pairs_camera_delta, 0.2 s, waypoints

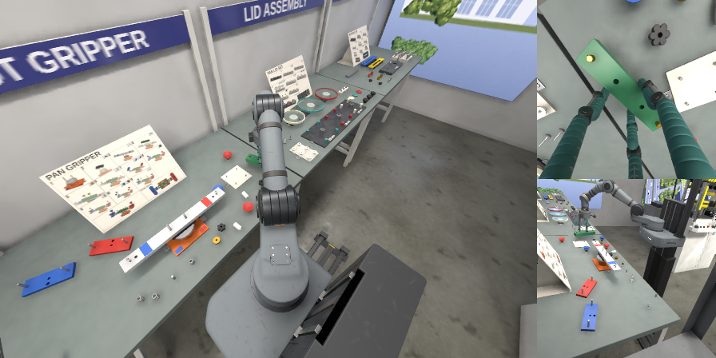R -22 -100 1044, 0 63 77, -41 71 -58, 63. Base. Camera 793, 0 -64 -77

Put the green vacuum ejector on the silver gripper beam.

position x=-33 y=+0 z=-39 rotation rx=-0.5 ry=-11.0 rz=-13.9 grip=-11 | base forward=+0 left=+0 turn_left=+0.0
